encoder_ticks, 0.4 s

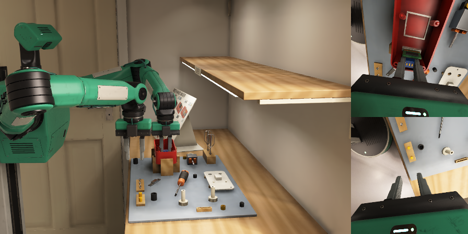R joints 129 58 -122 123 -72 81 -30, 466 -278 185, 0 1 -100, 100 -4 0, 36. L joints 105 20 -108 98 -77 76 -11, 561 29 105, -1 0 -100, 100 9 -1, 19. Torso joints 607. Base. Camera 594 -1500 577, 0 98 -21, 100 -1 -1
3521,2705,657,3447,1228,2969,1712,36,3245,2276,816,3160,1173,2909,1924,19,607,0,0,2048

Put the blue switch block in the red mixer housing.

3523,2705,657,3448,1230,2971,1712,36,3246,2278,818,3163,1174,2910,1925,0,606,0,0,2048
